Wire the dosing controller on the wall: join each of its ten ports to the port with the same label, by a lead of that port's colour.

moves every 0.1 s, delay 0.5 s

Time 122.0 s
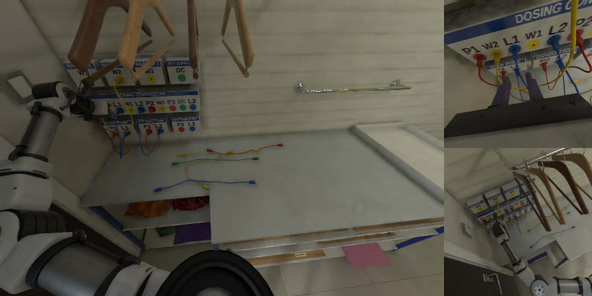C542 R383589390490570570599501513032e415578267

R550542492498476498500
R552542504498476498500
R552542511498476498500e498503552
R552541514498476498500e502505564
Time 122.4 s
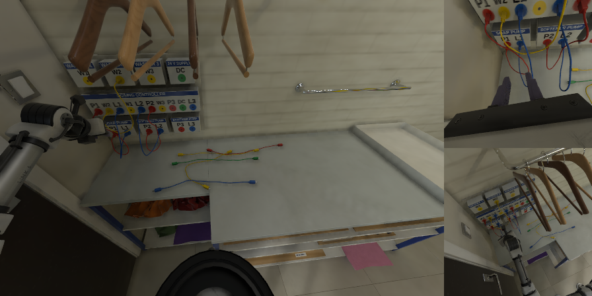C542 R389594363473572564593501538032e413579239

R552540515498476499500e507509570
R551540517499476498500
R548540522499478498500e522516575
R545538529499480498500e528497574
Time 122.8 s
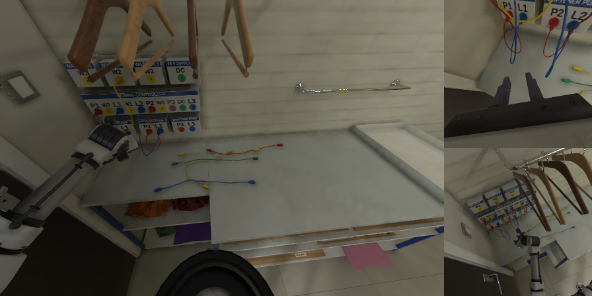C542 R408611357455573550574500567032e412581241

R534531535499485499500e530488565
R521523539500490500500e529497551
R509513533e521502533
R502506523500499499500
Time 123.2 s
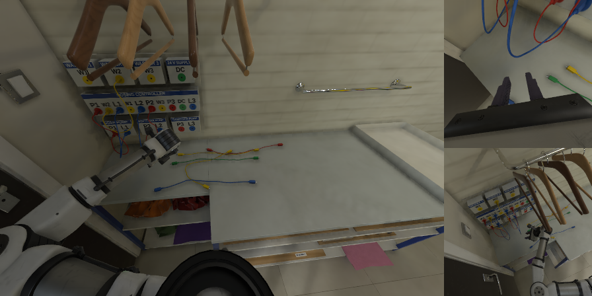C542 R427625362443575533551500586032e415585269

R499500512
hold
R499500500501500500500
R499500500
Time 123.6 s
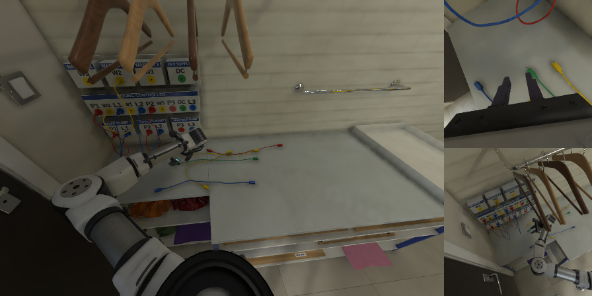C542 R444641377437576516525501597032e427585296

hold
R500501500
R497504501500499500500
R494509502500497500500
